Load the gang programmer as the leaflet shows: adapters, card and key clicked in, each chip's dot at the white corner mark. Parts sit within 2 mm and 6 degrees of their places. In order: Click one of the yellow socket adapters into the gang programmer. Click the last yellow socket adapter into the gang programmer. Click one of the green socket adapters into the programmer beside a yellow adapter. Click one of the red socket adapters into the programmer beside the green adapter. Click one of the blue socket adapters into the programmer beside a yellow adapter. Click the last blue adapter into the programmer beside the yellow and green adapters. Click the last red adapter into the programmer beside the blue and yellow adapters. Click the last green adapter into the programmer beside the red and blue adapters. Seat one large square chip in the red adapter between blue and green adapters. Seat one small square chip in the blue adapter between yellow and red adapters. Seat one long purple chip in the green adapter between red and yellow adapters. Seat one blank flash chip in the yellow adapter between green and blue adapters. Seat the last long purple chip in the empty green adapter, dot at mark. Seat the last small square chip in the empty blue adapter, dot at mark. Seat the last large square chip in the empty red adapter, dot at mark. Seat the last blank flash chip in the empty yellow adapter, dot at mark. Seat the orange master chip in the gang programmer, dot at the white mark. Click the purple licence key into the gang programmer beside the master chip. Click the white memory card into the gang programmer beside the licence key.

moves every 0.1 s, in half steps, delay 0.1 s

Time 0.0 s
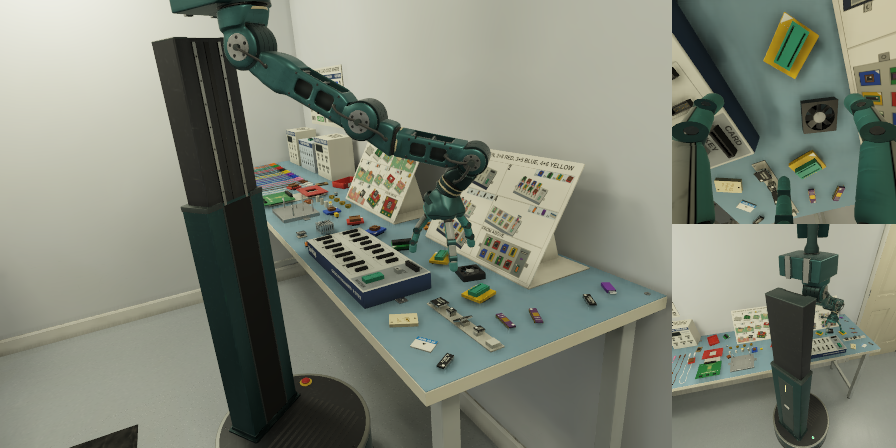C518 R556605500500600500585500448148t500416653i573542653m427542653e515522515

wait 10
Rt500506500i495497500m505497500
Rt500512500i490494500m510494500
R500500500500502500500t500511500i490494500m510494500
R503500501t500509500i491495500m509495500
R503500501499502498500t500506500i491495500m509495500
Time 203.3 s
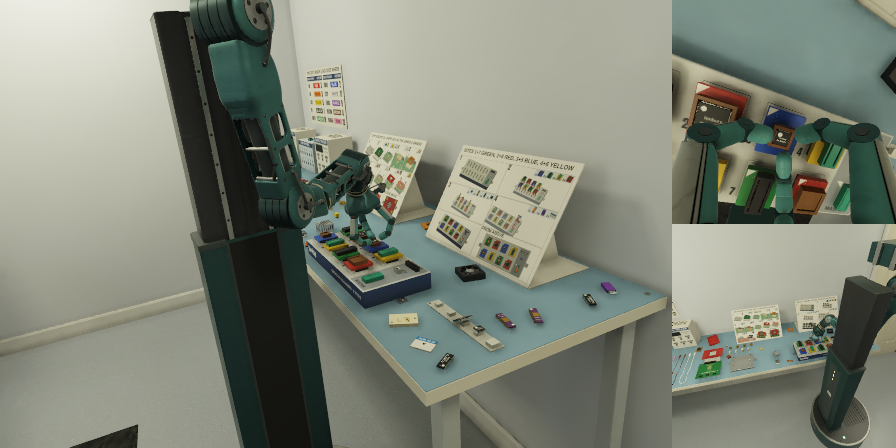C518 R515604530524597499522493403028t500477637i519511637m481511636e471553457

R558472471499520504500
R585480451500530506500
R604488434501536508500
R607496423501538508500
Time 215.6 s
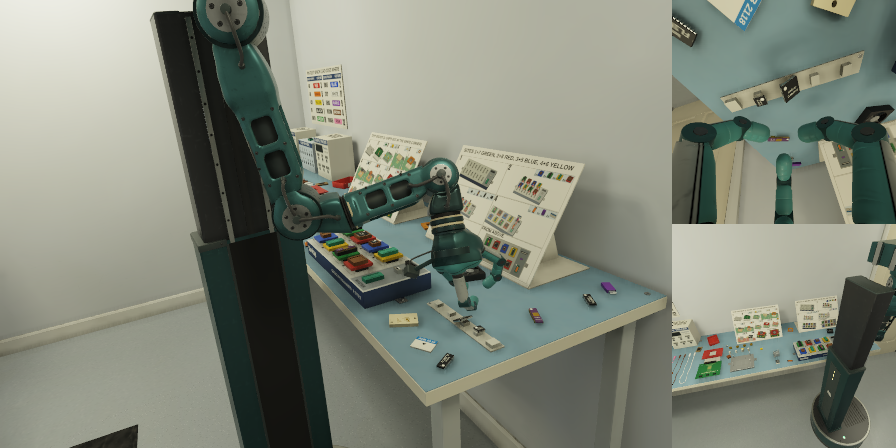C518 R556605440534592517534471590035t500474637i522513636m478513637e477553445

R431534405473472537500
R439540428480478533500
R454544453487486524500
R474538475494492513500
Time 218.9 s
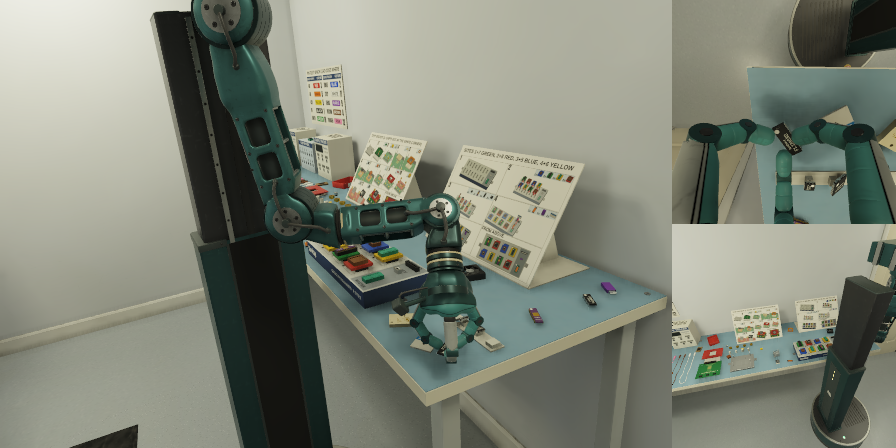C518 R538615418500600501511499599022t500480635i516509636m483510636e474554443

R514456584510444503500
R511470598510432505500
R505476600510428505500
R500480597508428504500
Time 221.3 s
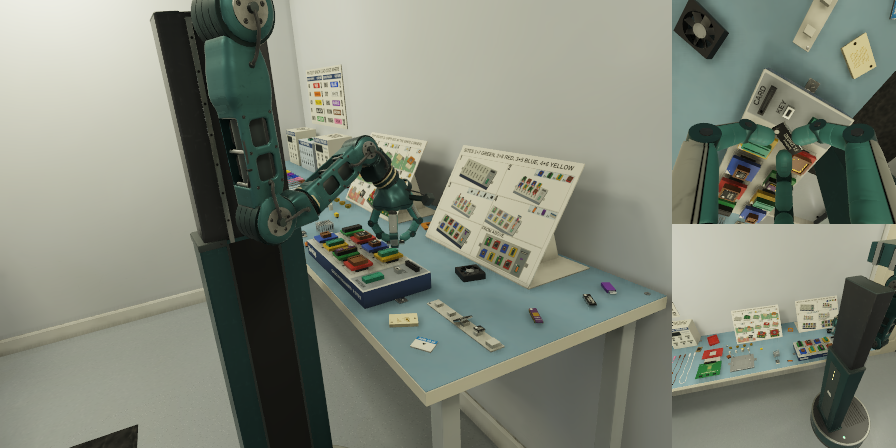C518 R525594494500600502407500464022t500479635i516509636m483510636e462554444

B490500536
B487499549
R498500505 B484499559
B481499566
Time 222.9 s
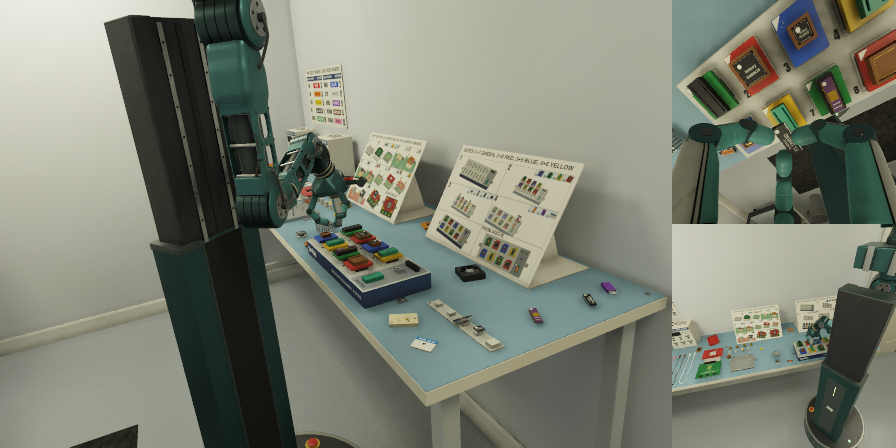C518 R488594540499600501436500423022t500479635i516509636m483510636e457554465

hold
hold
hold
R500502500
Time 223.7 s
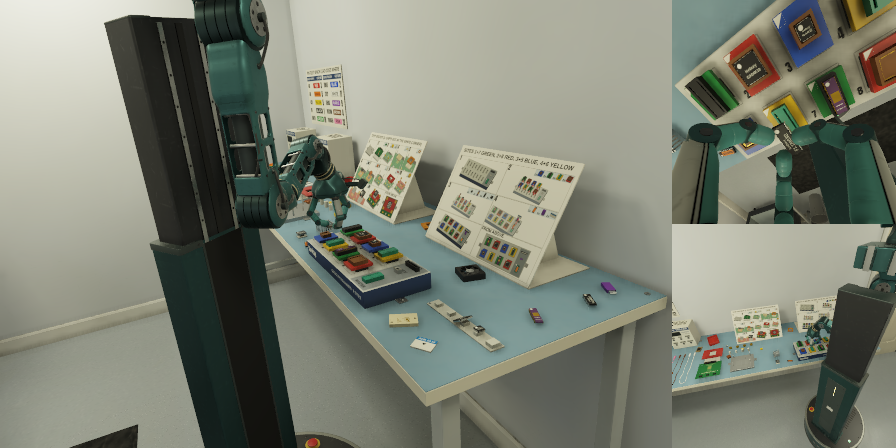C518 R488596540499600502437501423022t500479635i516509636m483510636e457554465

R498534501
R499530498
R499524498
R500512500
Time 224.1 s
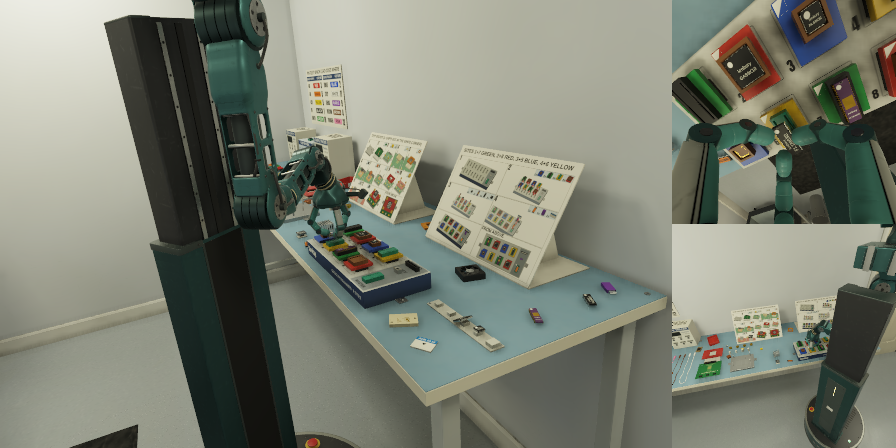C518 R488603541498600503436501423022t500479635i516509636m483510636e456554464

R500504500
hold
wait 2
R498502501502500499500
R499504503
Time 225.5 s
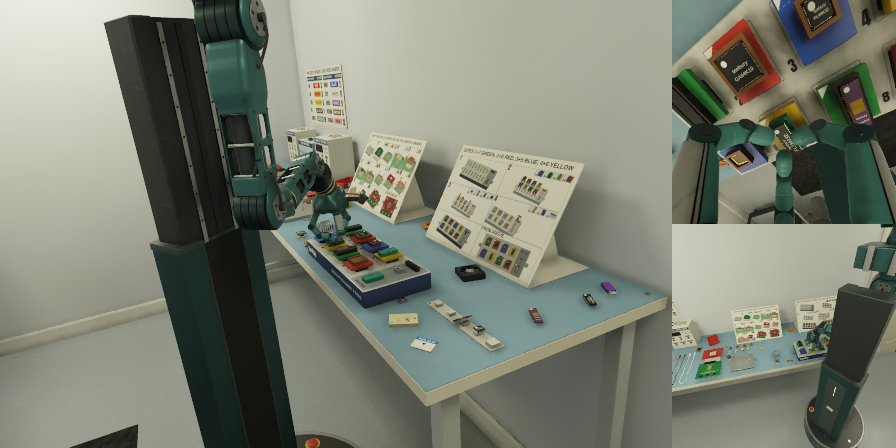C518 R488606541499600504436502423022t500480635i516509636m483510636e456554463

Ri499499499m500500499
Rt500498501i502501500m498501501
Rt500497501i504502500m496502501
Rt500497501i504503500
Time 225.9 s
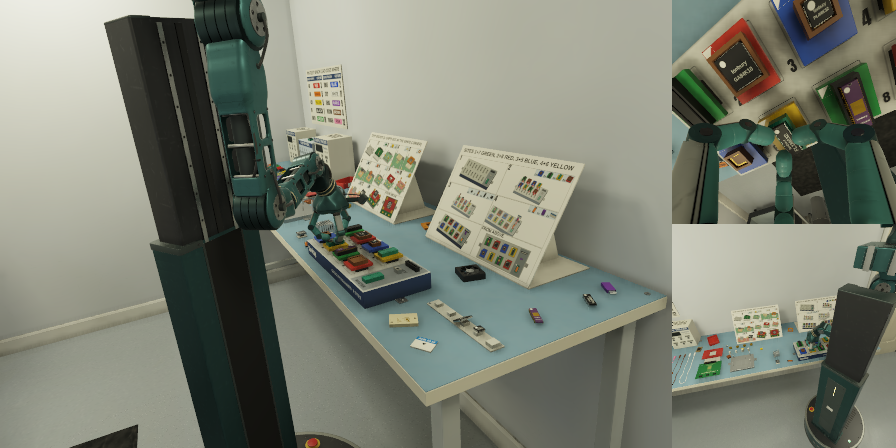C518 R488606541499600504436502423023t500479635i517510636m483510636e456554463

hold
hold
hold
R500486500t500498500i502501500m498501500
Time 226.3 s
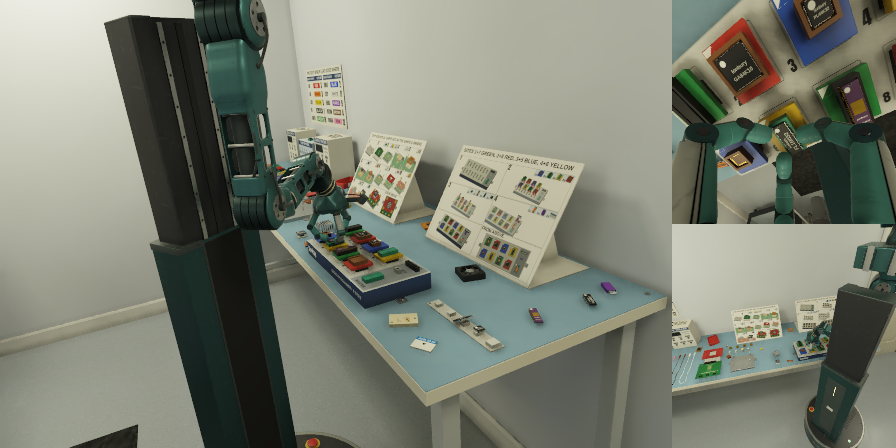C518 R488606541499600504436502423030t500476636i521512636m480512637e456554463

R504474501t500497500i502501500m497501500
R532474506500508500500
R565482511499516498500
R599496510497522499500
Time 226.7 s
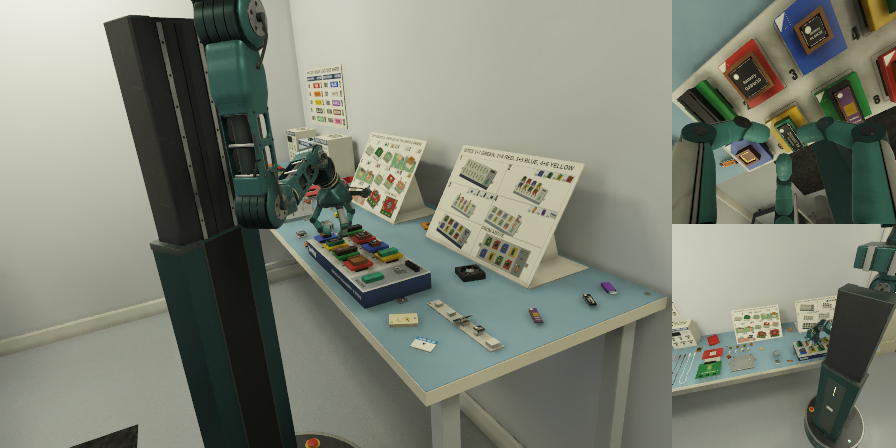C518 R492601542499600504433502426035t500474636i522513636m477513637e457554465

R625506505497528499500
R635510493497530499500
R636512482497530499500
R631512469497528499500
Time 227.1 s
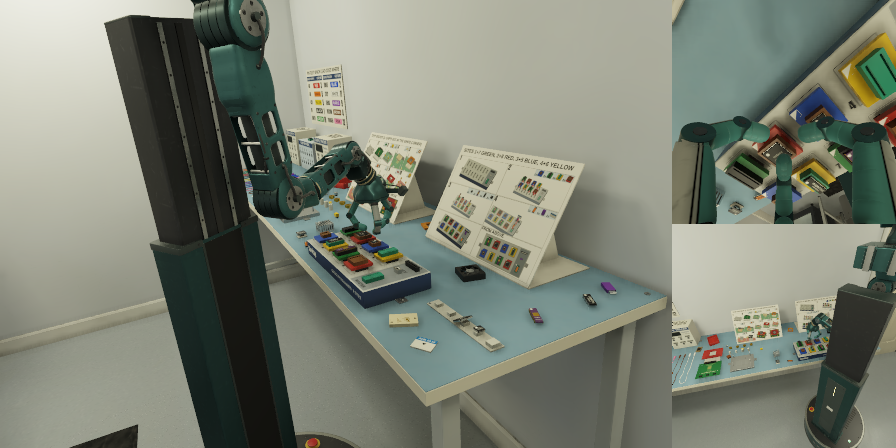C518 R519603541499600502419501441036t500474636i522513636m477513637e464554476

R627508458499528498500
R623506447499528498500
R620506437497528499500
R611506430497526499500
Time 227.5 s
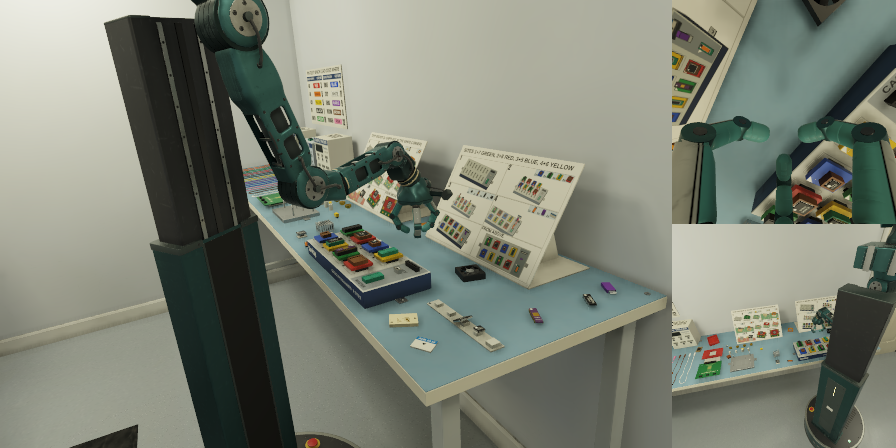C518 R547605531499600501409500459036t500474636i522513636m477513637e477550482

R600504427499524498500
R581504434499520498500
R559502445497516499500
R532500465
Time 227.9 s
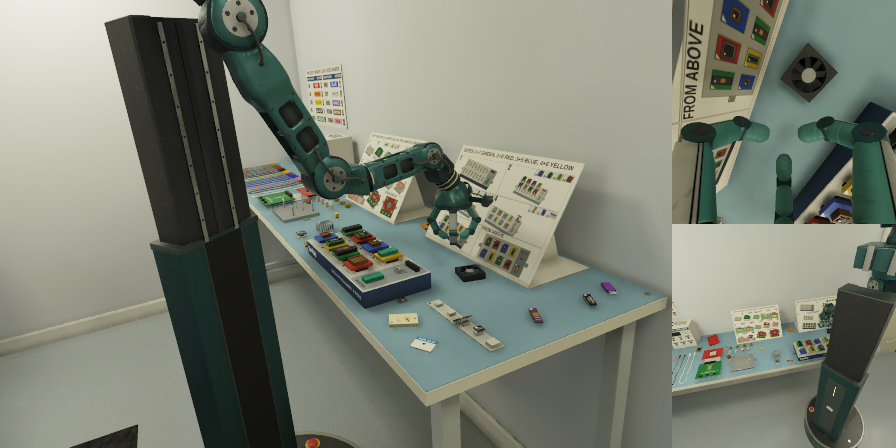C518 R567606516499600501403499475036t500474636i522513636m477513637e490546482

R512500485499504498500
R503500497
hold
hold
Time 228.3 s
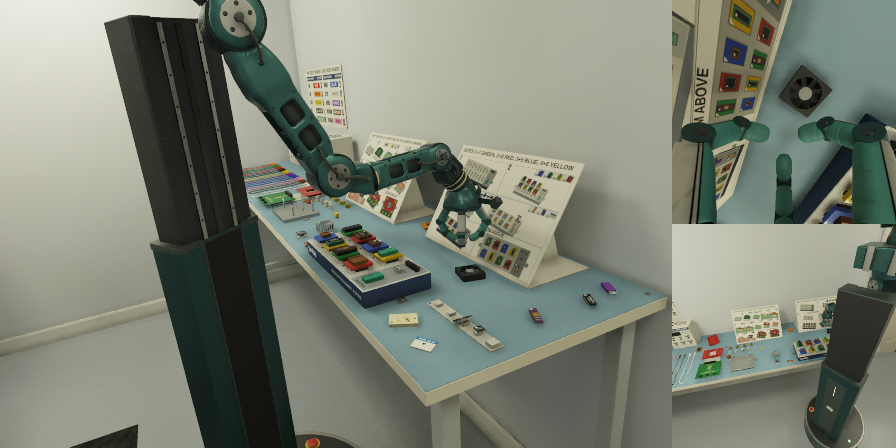C518 R570606512500600500402500478036t500474636i522513636m477513637e493545482

B501500496
B506500485
B512500468
R502500495 B517499452
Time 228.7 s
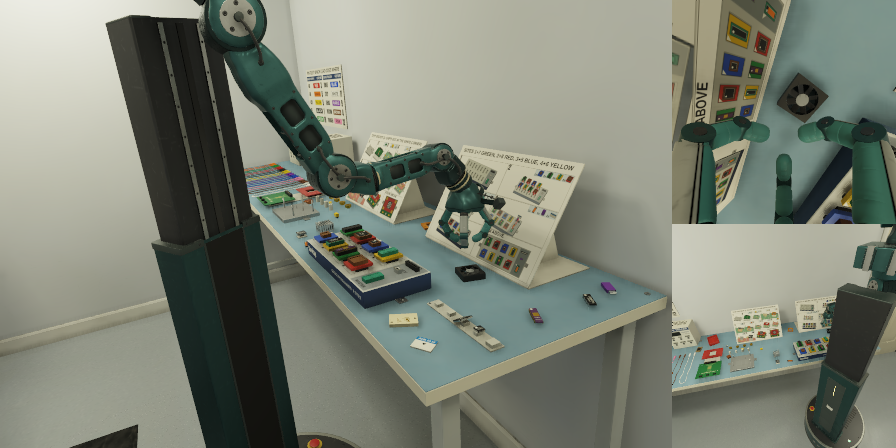C518 R572606508500600500402500481036t500474636i522513636m477513637e493545480

B521499440
B523499435
B524498433
B523498435
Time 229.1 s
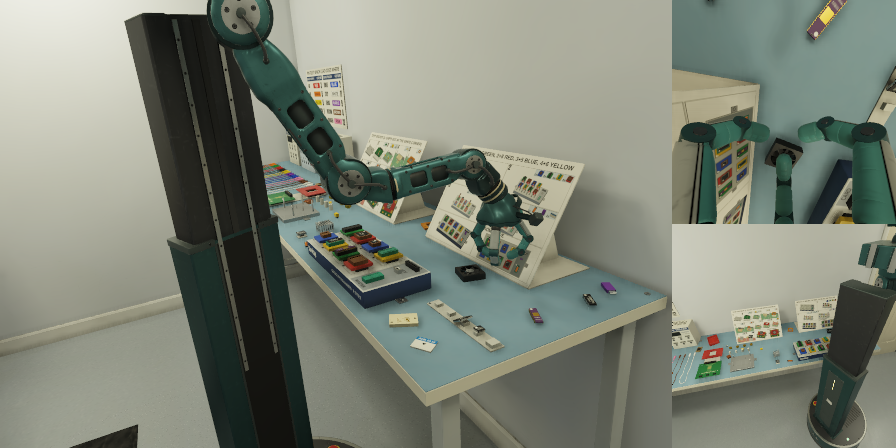C518 R583606477500600500400500499036t500474636i522513636m477513637e500545466

R498498501 B521499443
B516499456
B511499468
B506500484
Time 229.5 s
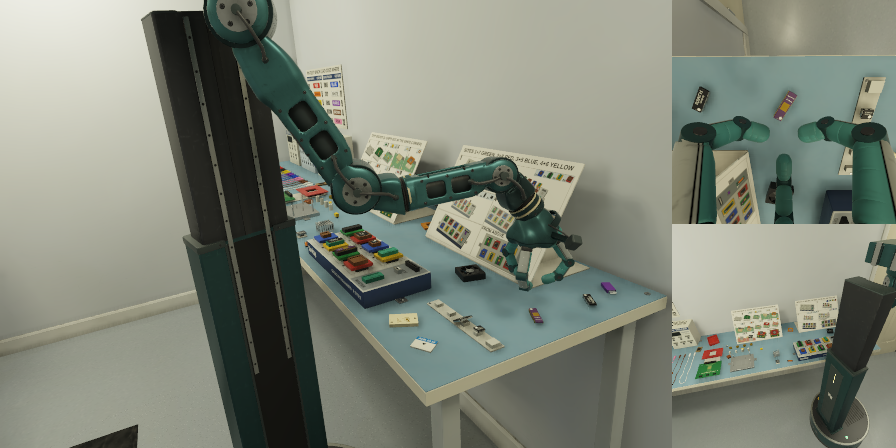C518 R588606448500600501401500516036t500474636i522513636m477513637e504545450

R498498507
hold
hold
hold
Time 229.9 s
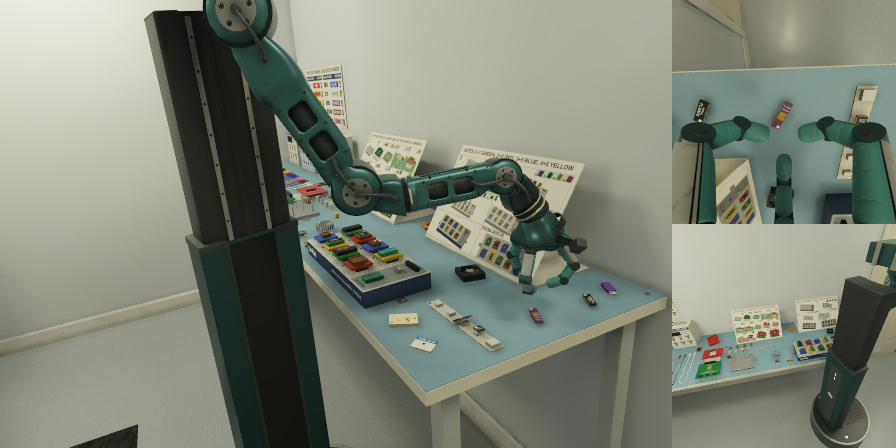C518 R588605446500600500402500517036t500474636i522513636m477513637e504545447

hold
hold
hold
hold
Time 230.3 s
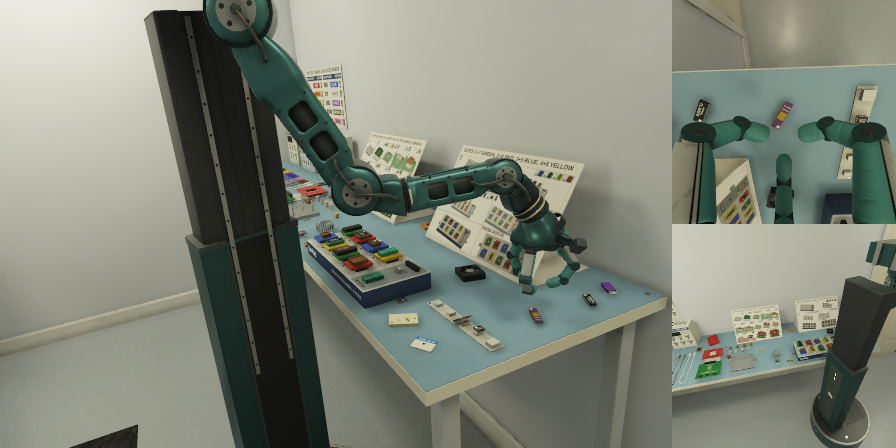C518 R588606446500600500401500517036t500474636i522513636m477513637e504545447

R499502503
R499508503500498500500
R499516503500496500500
R501528502
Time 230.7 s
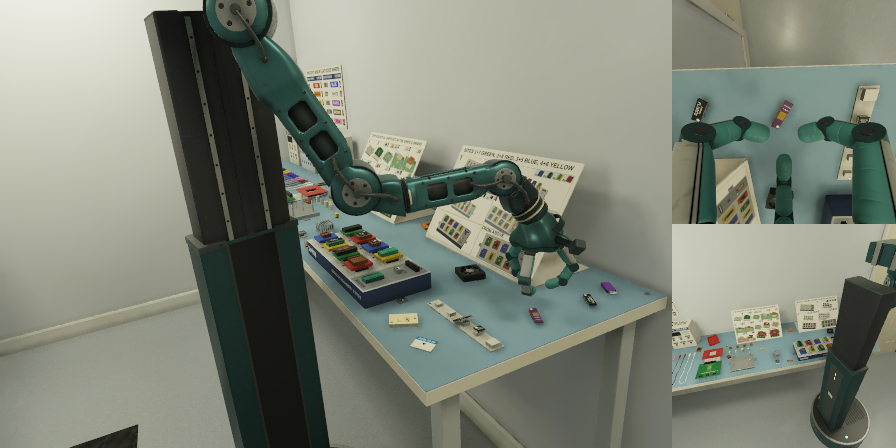C518 R588607446500600500401500516036t500474636i522513636m477513637e504545447

R499538503500498500500
R499542503
R498542501
R498530501
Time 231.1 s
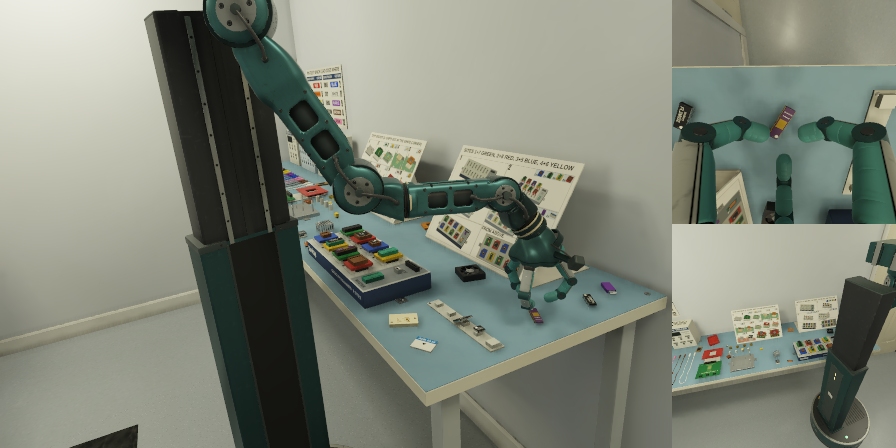C518 R587615447500600500401500515036t500474636i522513636m477513637e505545447

R498518501
R500508500
hold
hold
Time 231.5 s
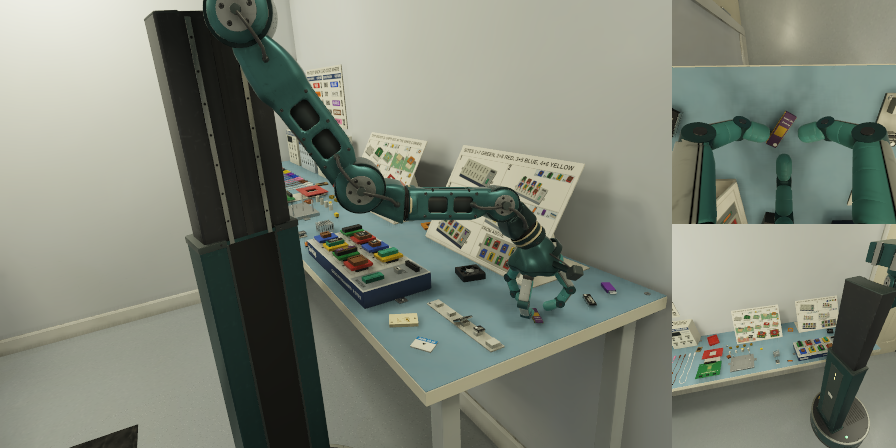C518 R587619447500600500401500515036t500474636i522513636m477513637e506544447

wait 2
R499508498
R499518498
R501520497
R501518497
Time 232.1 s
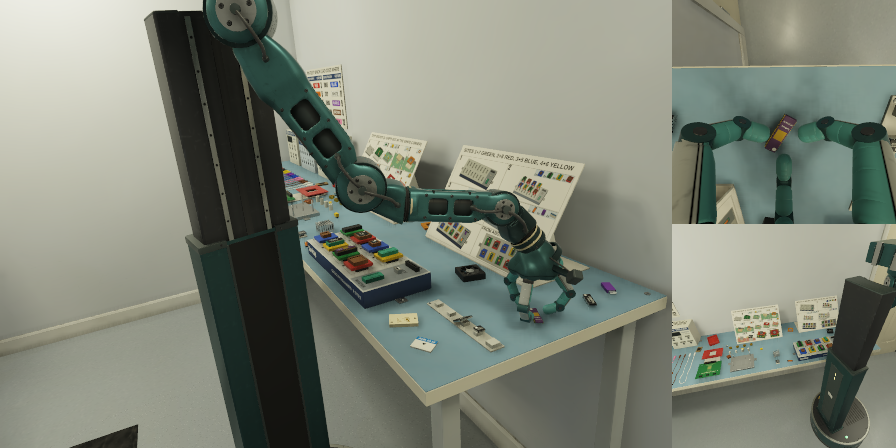C518 R587621447500600500401500515036t500474636i522513636m477513637e506544447

hold
hold
hold
Rt500506500i495497500m505497500
Ri491495500m509495500
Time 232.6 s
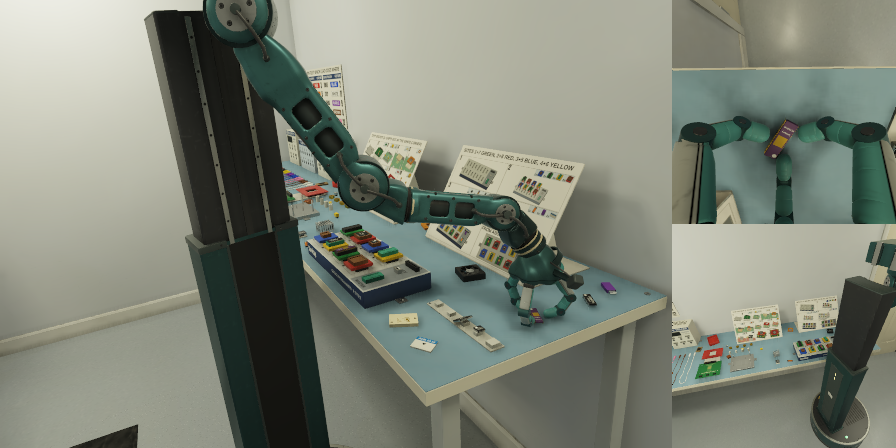C518 R587623446500600500401500515036t500474636i522513636m477513637e508544447

Rt500506500i494497500m505497500
Rt500504500i496497500m505497500
Ri497498500m503498500
Rt500498500i499499500m501499499
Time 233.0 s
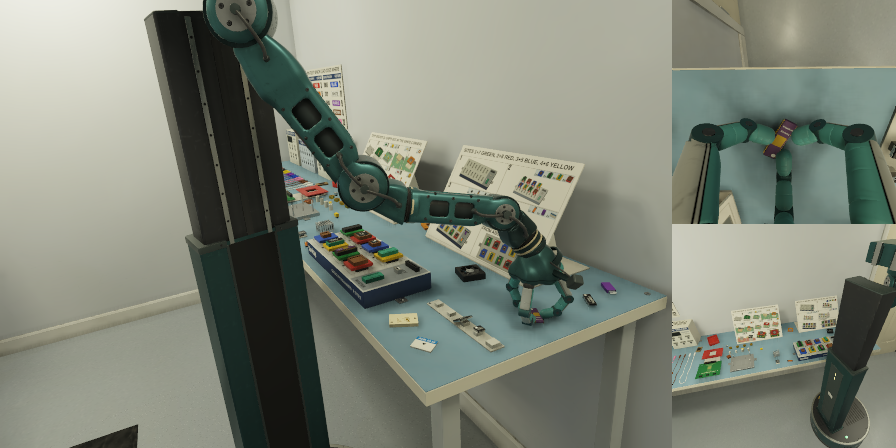C518 R587623446500600500401500515021t500480636i516509636m484510637e507544447

R500502500t500499499i497498498m503498498
Ri498499498
Rt500503499i497498498m504498498
hold
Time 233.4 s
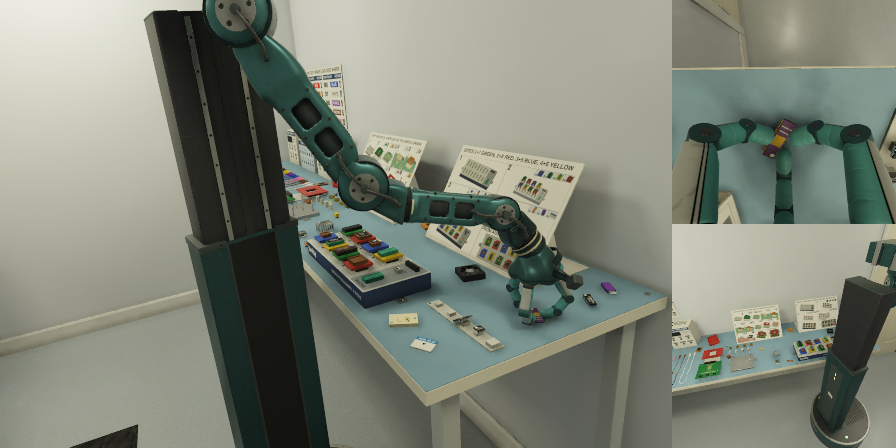C518 R587623446500600500401500515019t500479636i514508636m486508636e508544447

Rm502499499
hold
Rm502499499
R500496500
R500488500
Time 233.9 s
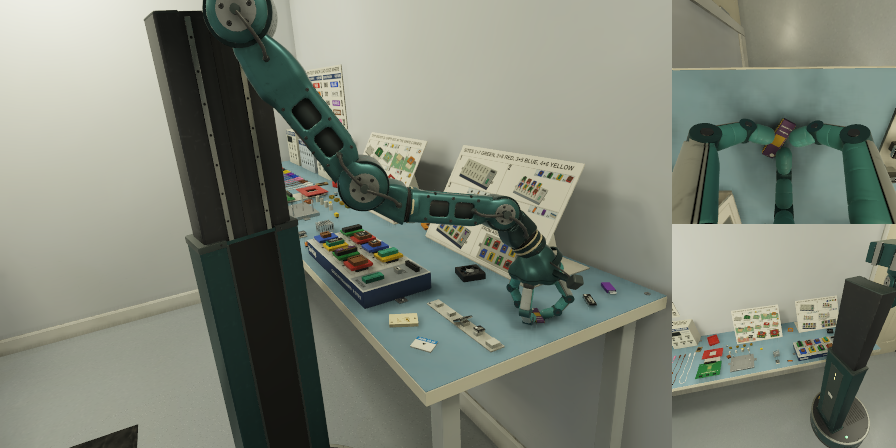C518 R587623446500600500401500515018t500479636i513508636m487508636e508544447

R499470503
R499446503
R483434525499506504500
R455436560500514513500
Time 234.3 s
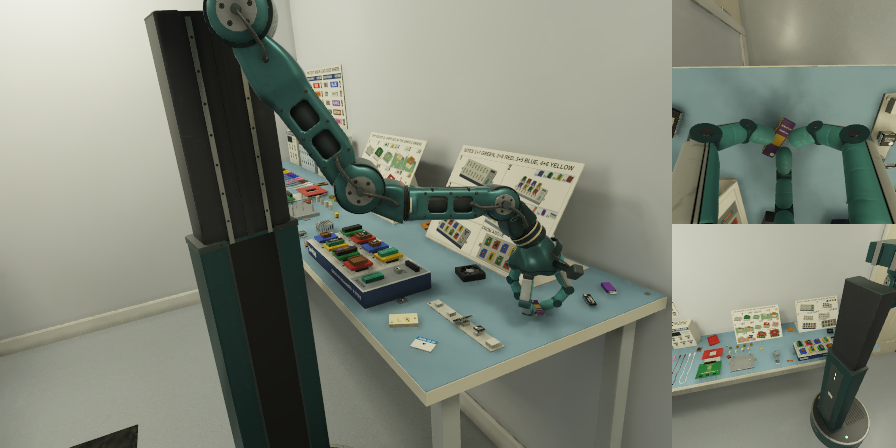C518 R587616447500600500401500515017t500479637i513508636m487508636e505545447

R432448585501524516500
R418458594500534517500
R411466592498542511500
R407468587496550506500
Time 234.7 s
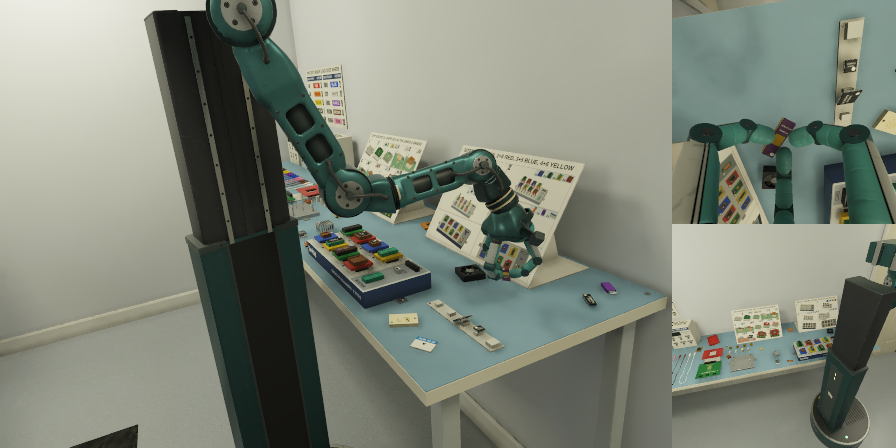C518 R574604463491600501406491532017t500479637i513508636m487508636e498548454

R408468576494556500500
R414470564493556492500
R430476548495550487500
R452482532496538489500
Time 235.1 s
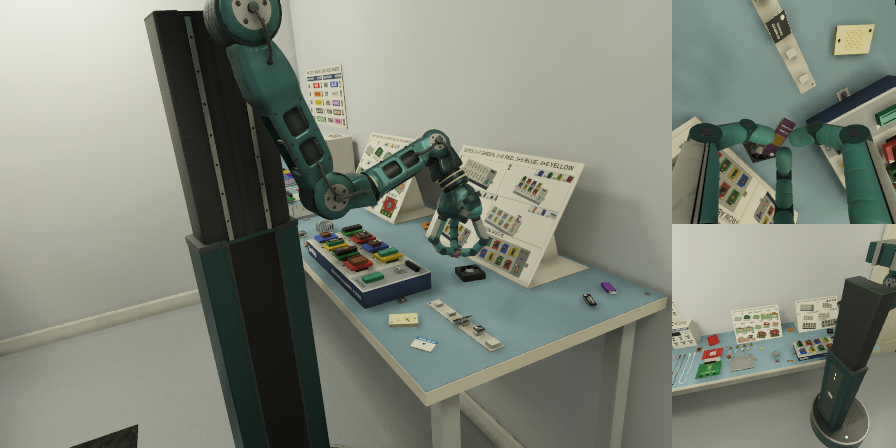C518 R555597480493600501425494566017t500479637i513508636m487508636e489550459

R472490518498522494500
R488496508499510498500
R496498501500504500500
hold
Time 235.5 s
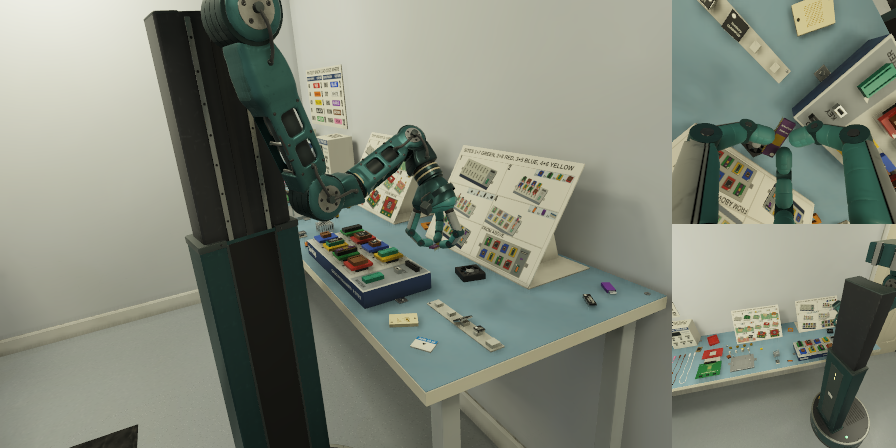C518 R547594485500600500440500580017t500479637i513508636m487508636e485551461

hold
hold
B495500499
B488500496
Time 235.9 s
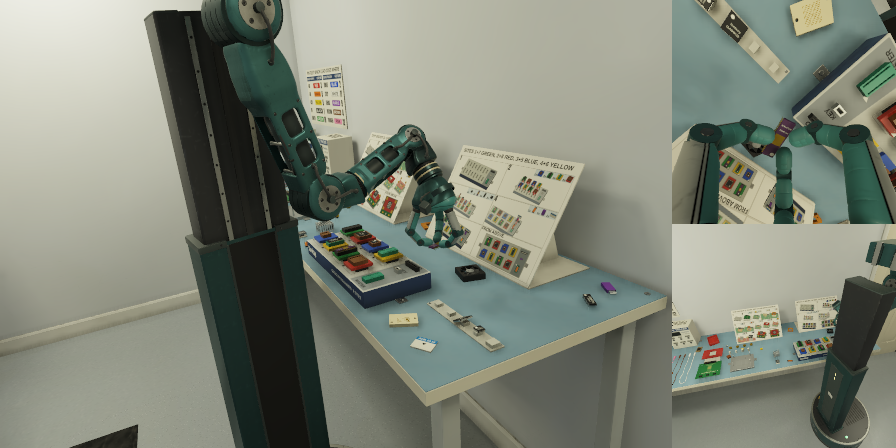C518 R547594485500600500440500580017t500479637i513508636m487508636e485551461

R499500503 B479500493
B471500491
B462500489
B455500487
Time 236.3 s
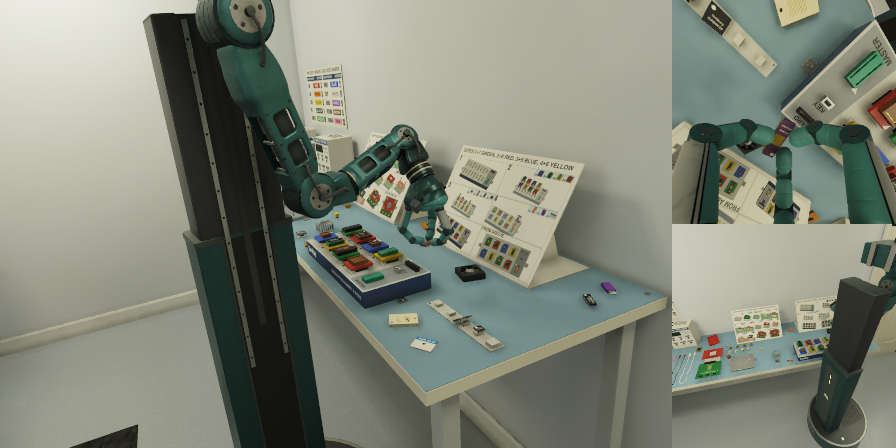C518 R543594491499600500442499581017t500479637i513508636m487508636e481551467

B449501484
R499500503 B444501482
B439501481
B436501480
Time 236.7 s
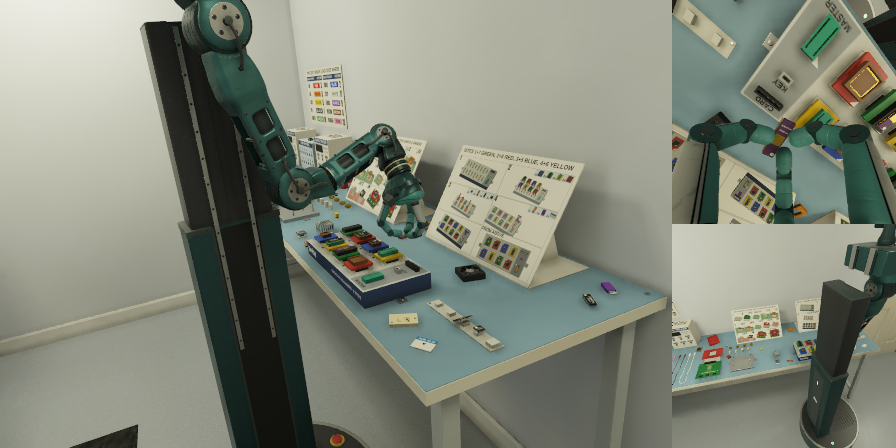C518 R531594507499600500446500584017t500479637i513508636m487508636e469551485

B433501479
B432501479
B431501478
B432502478
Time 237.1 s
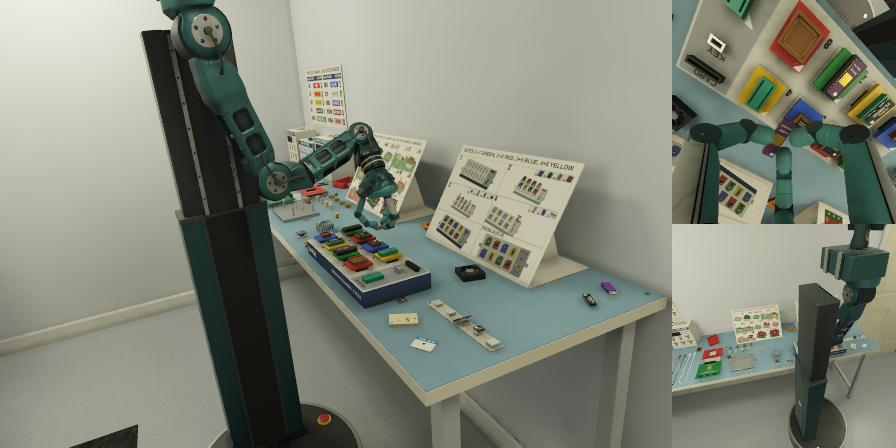C518 R518594528500600500451500587017t500479637i513508636m487508636e455551509

B434502478
B436501481
B440501483
B446501483
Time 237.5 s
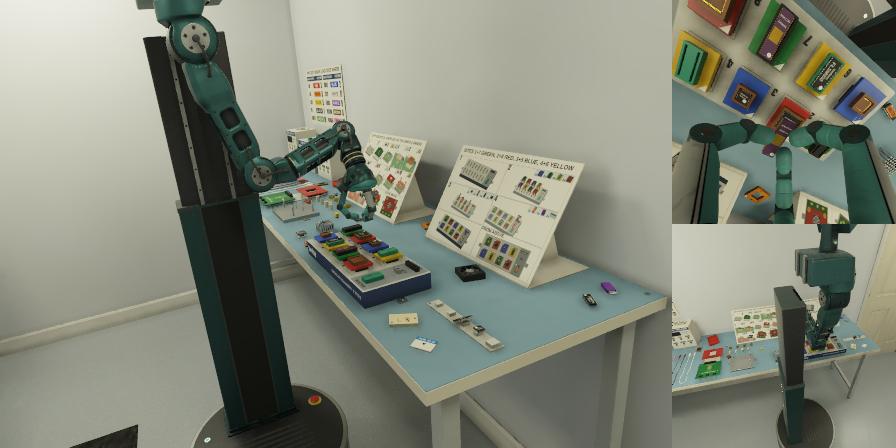C518 R507594548500600500457500590017t500479637i513508636m487508636e443551534

B452501484
B458501487
B466501490
B474500493
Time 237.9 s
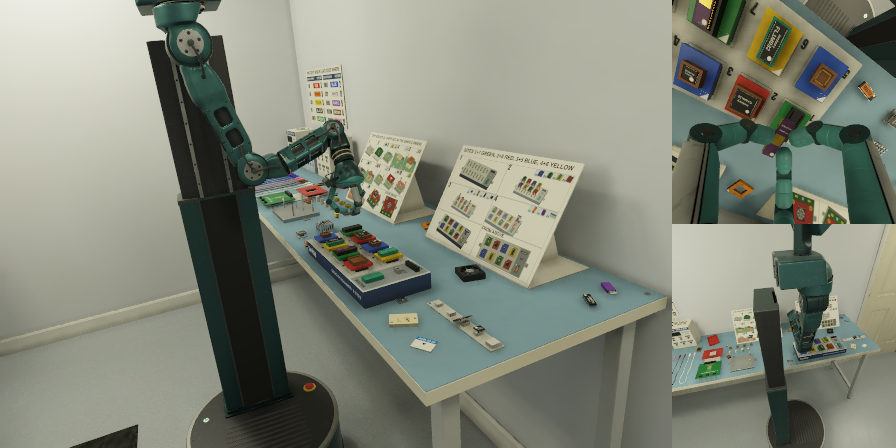C518 R500594563500600500462500592017t500479637i513508636m487508636e435551553

B482500496
B490500497
hold
hold
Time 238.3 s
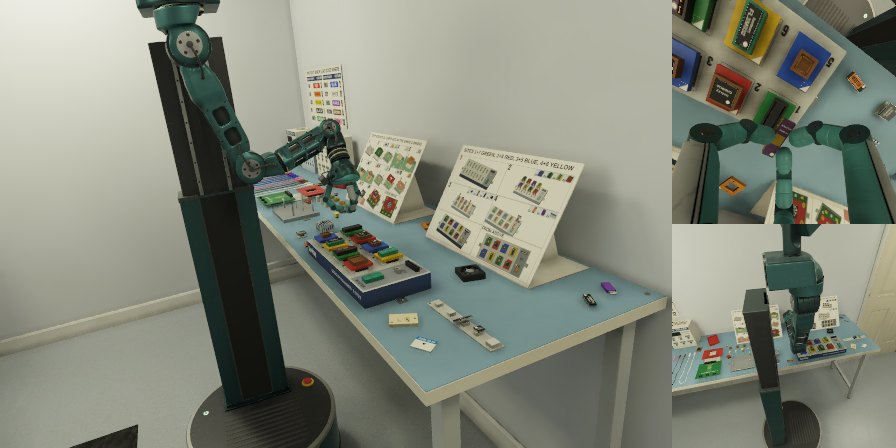C518 R498594569500600500463500593017t500479637i513508636m487508636e432551561

hold
hold
hold
hold
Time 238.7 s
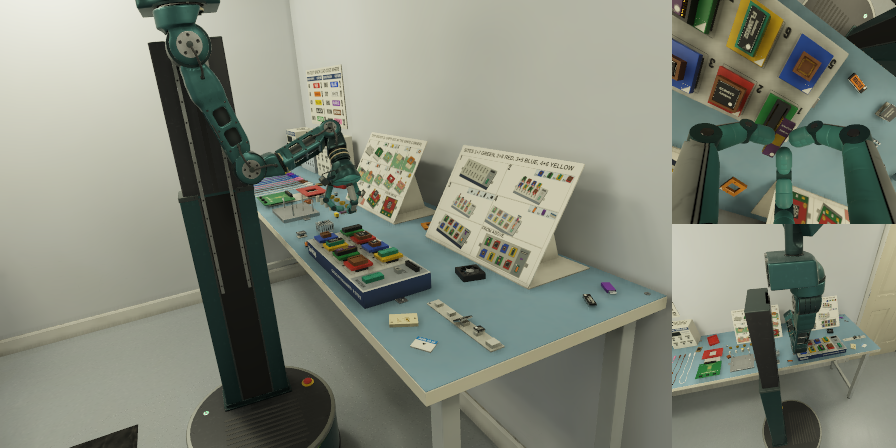C518 R498594568499600500463500593017t500479637i513508636m487508636e432551561

hold
hold
R503502497
R505504496
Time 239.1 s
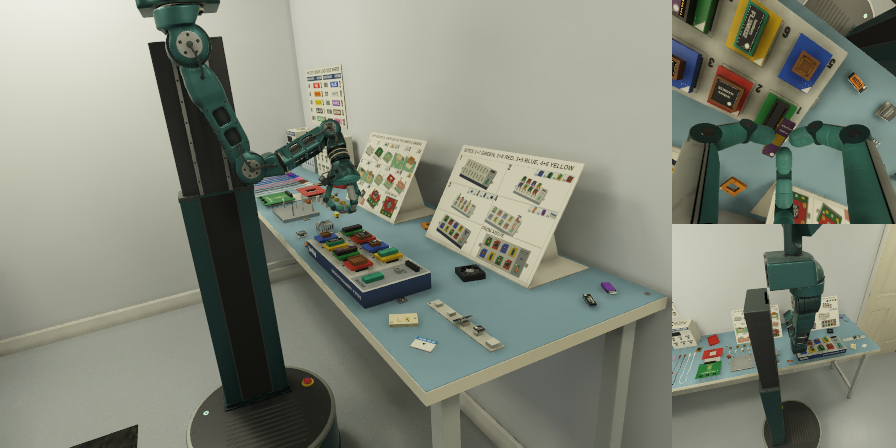C518 R498594568499600500463500593017t500479637i513508636m487508636e432551561

R507512495
R507520495
R505528496
R503532497
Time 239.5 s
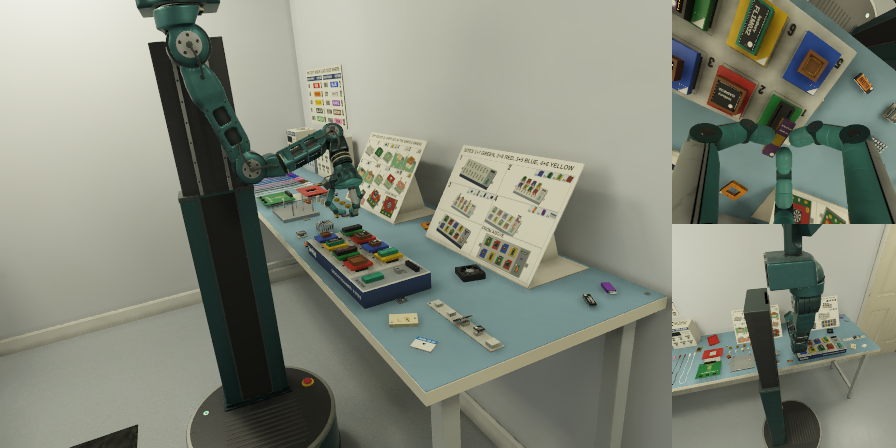C518 R500598567499600500463500593017t500479637i513508636m487508636e432551561

R501530497
R499522498
R499512498
hold
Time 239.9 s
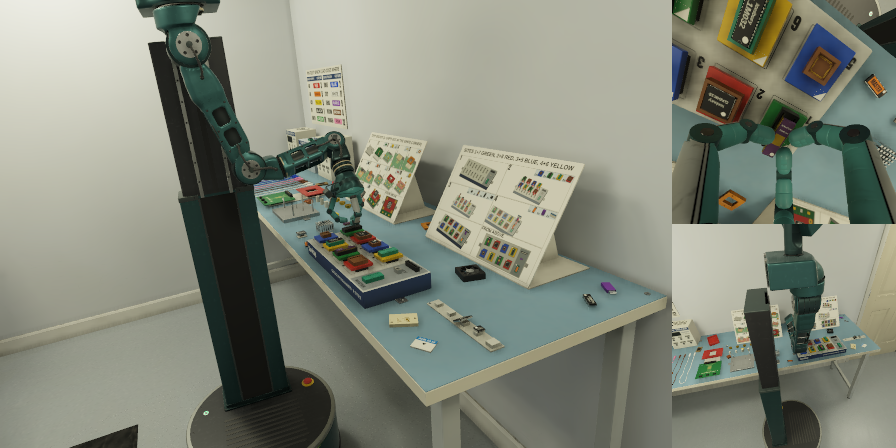C518 R500604566499600500463500593017t500479637i513508636m487508636e432551560

hold
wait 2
R499502503
R499504504
R499504503
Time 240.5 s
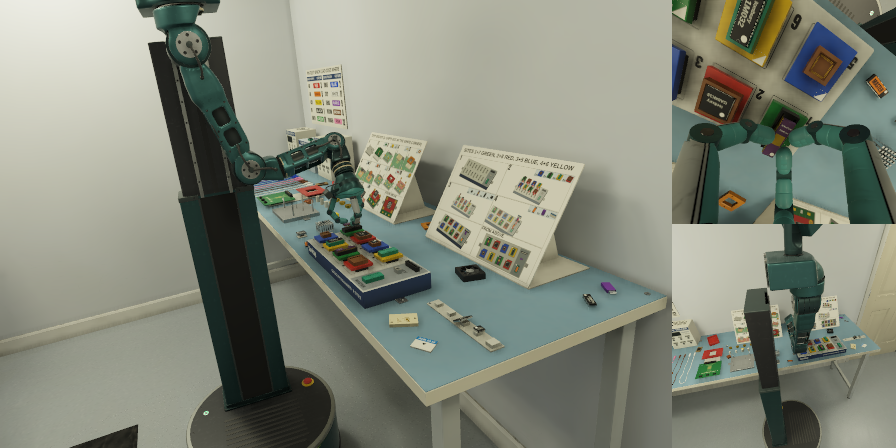C518 R500604567499600500463500593017t500479637i513508636m487508636e432551560

R500504500
R500506500
R500506500502500499500
R500506500
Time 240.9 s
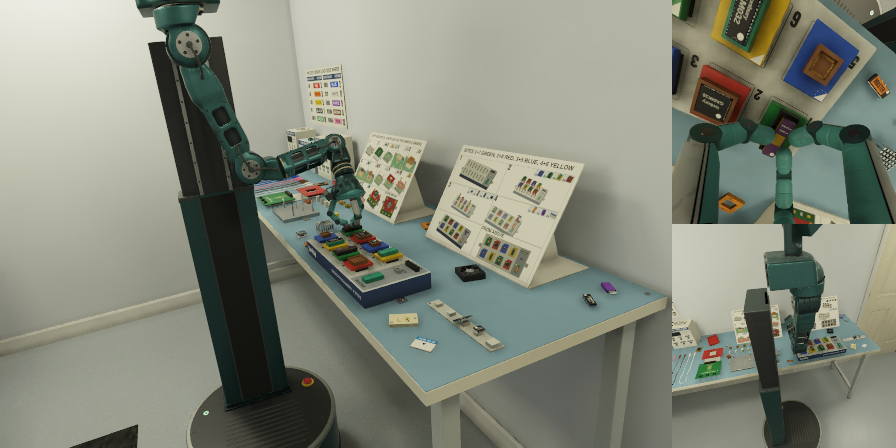C518 R500605567499600500463500593017t500479637i513508636m487508636e432551560

R500506500
Rt500503498i499499500m501499500
Rt500502499i499499500m501499500
Rt500501500i500499500m500499500
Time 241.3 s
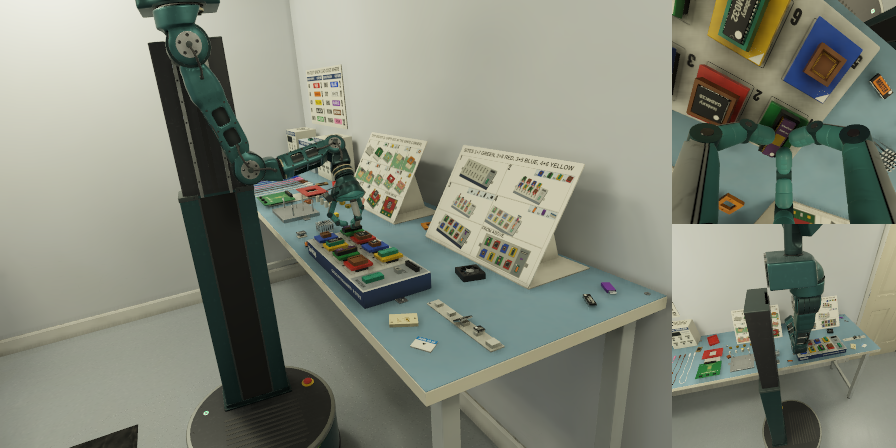C518 R500606567500600501463499593017t500480636i513508636m487508636e432551560

Rt500499500i501500499m500500499
Rt500498500i501501499m499501499
Rt500497500i502501500m498501500
Rt500497500i503502500m497502500
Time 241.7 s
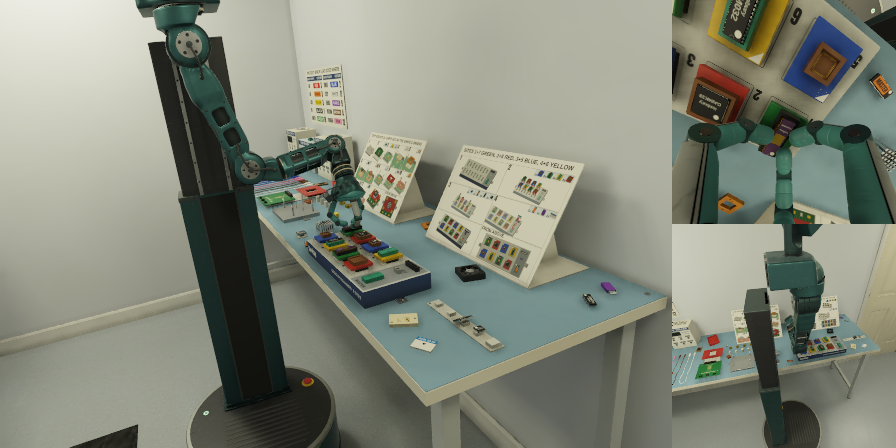C518 R500606567500600501463499593019t500478636i514508635m486508636e432551560

Rt500495500i504502500m496503500
Rt500495500
hold
Rt500500501i503502500m497502500
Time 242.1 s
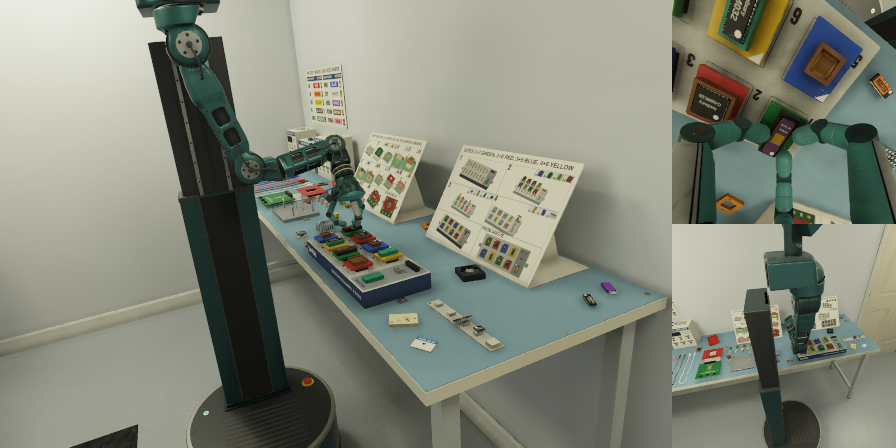C518 R500606567500600501463499593028t500473636i517510635m482510636e432551560

Rt500503501i503502501
Rt500503500m498501501
hold
hold
